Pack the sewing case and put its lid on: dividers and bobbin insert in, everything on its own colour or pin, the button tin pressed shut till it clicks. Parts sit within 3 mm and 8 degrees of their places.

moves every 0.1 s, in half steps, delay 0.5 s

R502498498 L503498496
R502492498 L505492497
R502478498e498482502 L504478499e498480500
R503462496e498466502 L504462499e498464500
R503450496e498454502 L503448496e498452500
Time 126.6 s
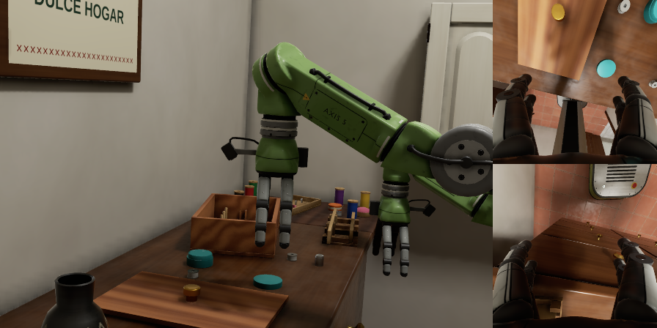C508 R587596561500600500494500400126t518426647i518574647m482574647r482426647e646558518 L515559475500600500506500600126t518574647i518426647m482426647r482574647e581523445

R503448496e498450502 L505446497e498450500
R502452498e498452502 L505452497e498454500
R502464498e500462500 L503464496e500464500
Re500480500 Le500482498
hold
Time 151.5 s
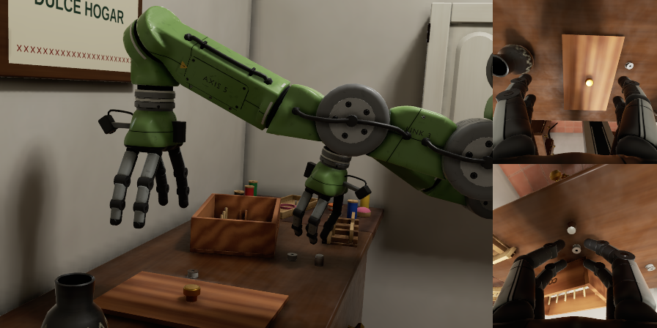C508 R538575532480597515442501419027t518478647i518522647m482521647r482478646e621547523 L468549460500600500530500595126t518574647i518426647m482426647r482574647e540511444

R506508499
R510518501500500502500
R510524503
R506522503
R502522500
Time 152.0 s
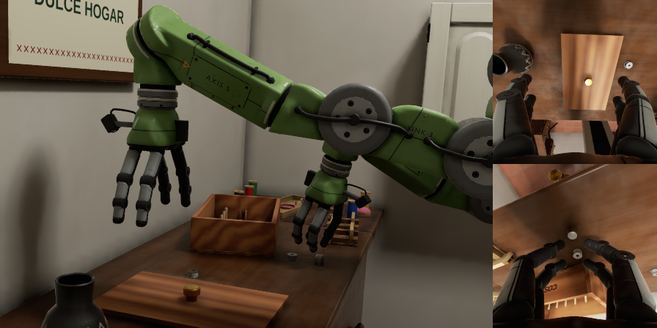C508 R538579532479597515442501419027t518478647i518522647m482521647r482478646e622549523 L468549460500600500531500595126t518574647i518426647m482426647r482574647e540511444

R502520500
hold
hold
R502498500
Rt500503500i500497500m500497500r500502500
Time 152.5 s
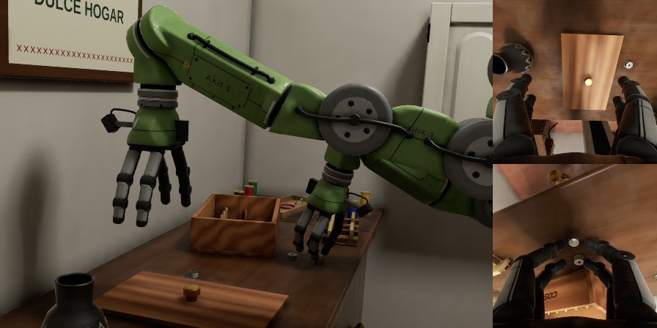C508 R539583533479596515442500419027t518478647i518522647m482521647r482478646e624552523 L469549460500600500531500595126t518574647i518426647m482426647r482574647e540511444

Rt500505500i500495500m500495500r500504500
Rt500505500i500494500r500504500
Rt500505500i500495500m500495500r500504500
Rt500501500i500498500m500499500r500501500
Rt500503499i500496498m500497499r500503499
R502496500
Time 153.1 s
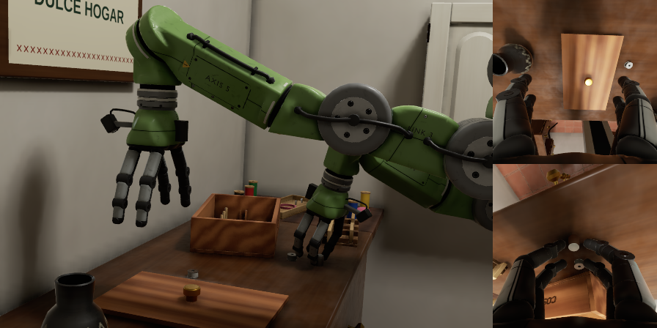C508 R539585533479597515442500419025t518480647i518520647m482520647r482479646e625553523 L468549460500600500531500595126t518574647i518426647m482426647r482574647e540511444

R502476502t500503499i500496499m500497499r500503499
R497454506
R487438516
R475434531500498500500
R459440555500490500500
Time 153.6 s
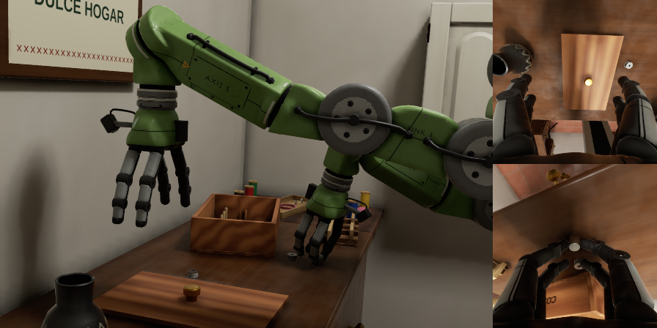C508 R539585533479597515442500419015t518484647i518515646m482515646r482484646e625553523 L468549460500600500531500595126t518574647i518426647m482426647r482574647e540511444

R445450571500482498500
R437458583500482500500
R432460587500484500500
R432464589502484500500
R432464587502482502500
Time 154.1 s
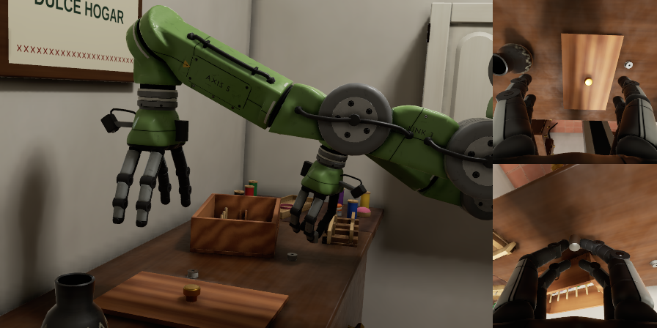C508 R535573537478596515443500418015t518485647i518515647m482513646r482486645e619548523 L469549460500600500531500595126t518574647i518426647m482426647r482574647e540511444

R437472582502482502500
R445484573502484502500
R459508555502490502500
R475532535
R487552516
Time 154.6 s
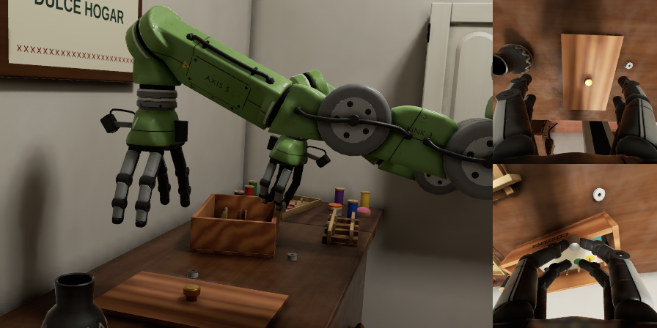C508 R518563559478597511457501410015t518485647i518515647m482513645r482486645e601538532 L468549460500600500531500595126t518574647i518426647m482426647r482574647e540511444

R495558505500500502500
R502556500e507524497
R502546498e509518495
R502528498
hold
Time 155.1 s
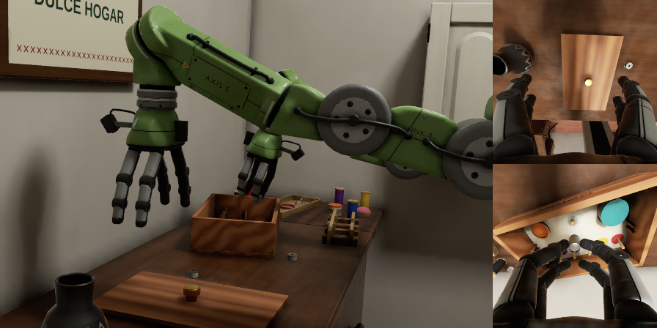C508 R507563573477597509465501406015t518485647i518515647m482513645r482486645e588533541 L468549460500600500531500595126t518574647i518426647m482426647r482574647e540511444

R502500498
hold
hold
hold
R506504501
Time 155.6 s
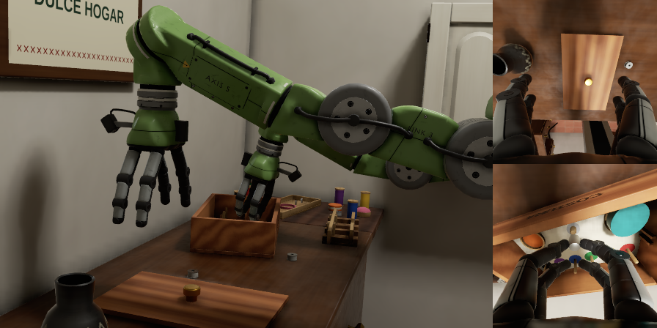C508 R506576574476597509465500406015t518485647i518515647m482513645r482486645e590538541 L468549460500600500531500595126t518574647i518426647m482426647r482574647e540511444

R508512501
R508518501
R504518501
R502522500
R502526498
R502518498
hold
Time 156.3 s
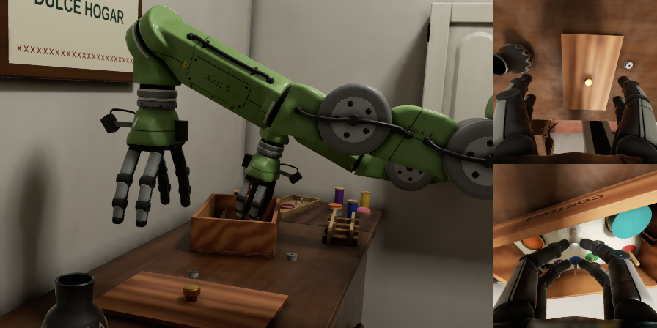C508 R506576574476597509465500406015t518485647i518515647m482513645r482486645e590539541 L468549460500600500531500595126t518574647i518426647m482426647r482574647e540511444

hold
hold
hold
Ri500497499
Rt500501500i500499500
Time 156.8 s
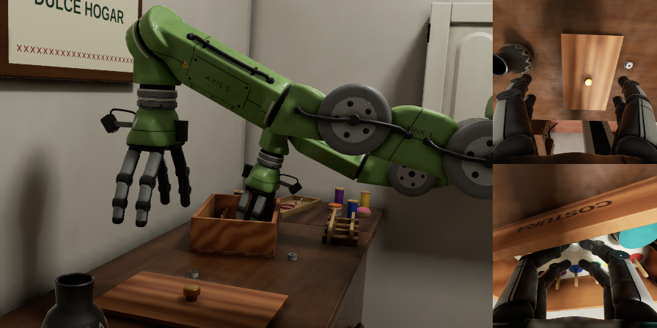C508 R507583574476597509465500406015t518485647i518515647m482513645r482486645e591541540 L468549460500600500531500595126t518574647i518426647m482426647r482574647e540511444

Rt500499500i500501500m500501500r500499500
Rt500498500i500502500m500502500r500498500
Rt500498500i500502500m500503500r500497500
Rt500497500i500503500m500503500r500497500
Rt500498500m500503501
Rm500503501r500498501
R504496501m500503501
R504478501
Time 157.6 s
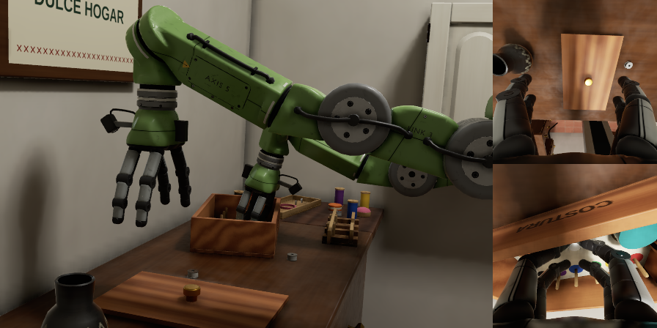C508 R507583574476597509465500406018t518483647i518517647m482514645r482485645e591541540 L468549460500600500531500595126t518574647i518426647m482426647r482574647e540511444

R504456499
R506436499m500501500r500499500
R512428502
R523436510500506500500
R532454513498512500500t500502500i500498499m500498500r500502500
R534474513494522497500t500503499i500495498m500496499r500503499
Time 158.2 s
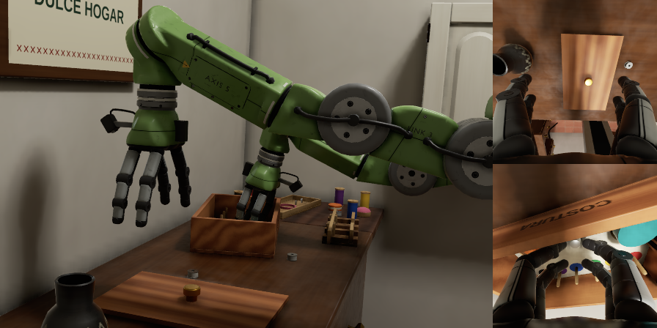C508 R507580574476597509465500406023t518481647i518519647m482519646r482481646e591541540 L468549460500600500531500595126t518574647i518426647m482426647r482574647e540511444

R530486513493532495500t500501500i500498500m500499500r500501500
R532494513493538495500r500501500
R538498516495538495500r500500501
R546500519495538495500
R550502520492538497500
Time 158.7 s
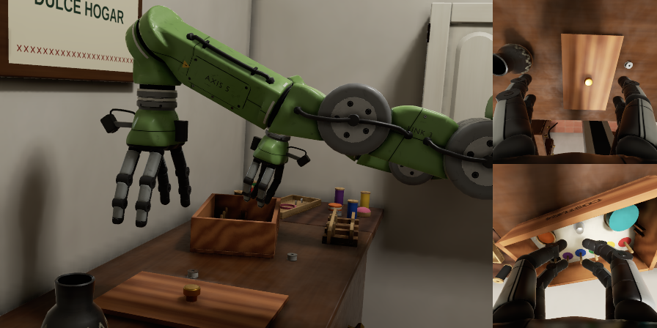C508 R511566576476597510460500408021t518482647i518519647m482518646r482481646e592535541 L468549460500600500531500595126t518574647i518426647m482426647r482574647e540511444

R550500520492538497500
R549502522493538495500
R549502522495538495500
R549504522495538495500
R547502521493538495500
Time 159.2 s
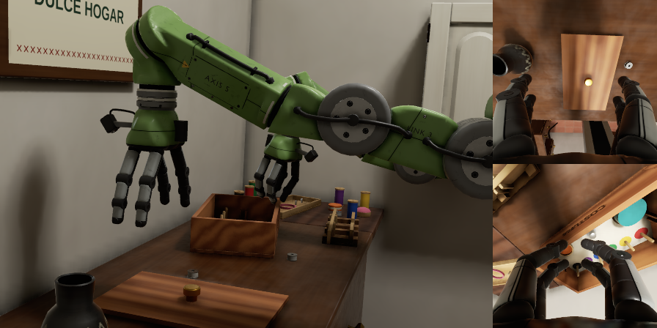C508 R521565580483598511432497426019t518482647i518517647m482518646r482482647e594535542 L468549460500600500531500595126t518574647i518426647m482426647r482574647e540510444

R550502520493538495500
R550502520492538497500
R550502520494538497500
R549500522495538495500
R549502522493538495500
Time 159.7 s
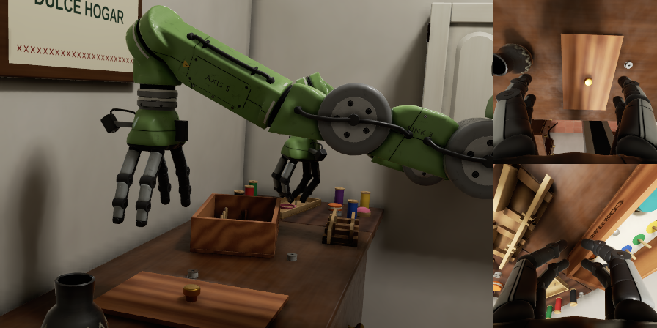C508 R533566586490599509412495454019t518482647i518517647m482518646r482482647e600536543 L468549460500600500531500595126t518574647i518426647m482426647r482574647e540511444

R548502519493536495500
R546504519492536497500
R536504514494536497500
R525504510494534497500
R525512510497524495500
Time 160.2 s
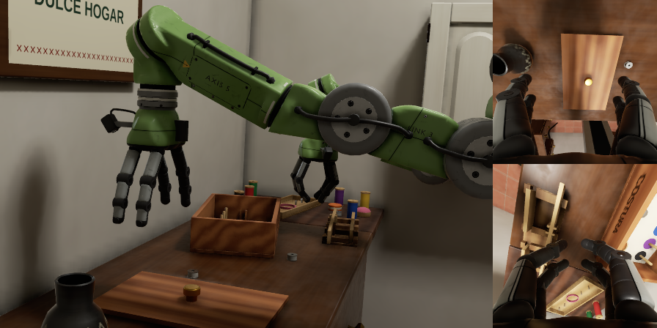C508 R545566591495600506401496486019t518482647i518517647m482518646r482482647e605535545 L469549460500600500531500595126t518574647i518426647m482426647r482574647e540511444

R527524510496512497500
R523534508
R516534504
R508522501502500500500
hold
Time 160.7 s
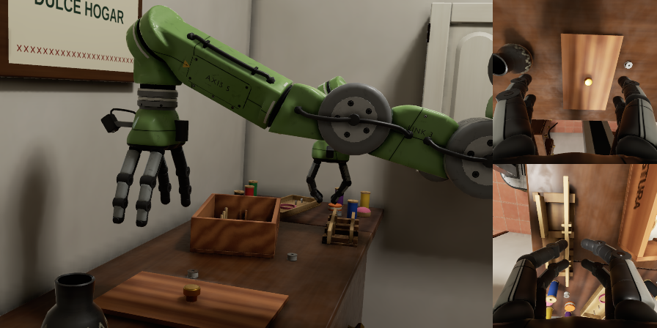C508 R554568595499600501401499517019t518482647i518517647m482518646r482482647e608534547 L469549460500600500531500595126t518574647i518426647m482426647r482574647e540511444

Re505458493
hold
hold
hold
R506510503
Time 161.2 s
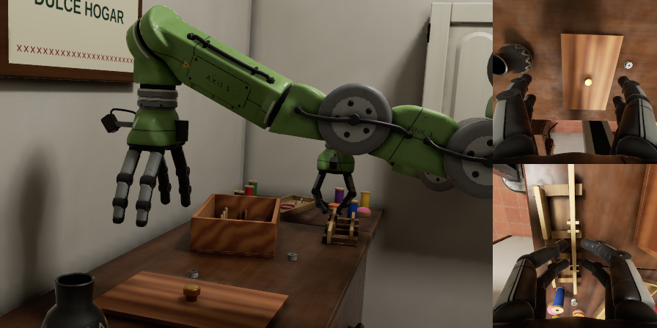C508 R558575597500600500402500520019t518482647i518517647m482518646r482482647e610539547 L468549460500600500531500595126t518574647i518426647m482426647r482574647e540511444

R507520505
R508524503498502500500
R504522501
R502522500500500500500
R502518498
R502510498
hold
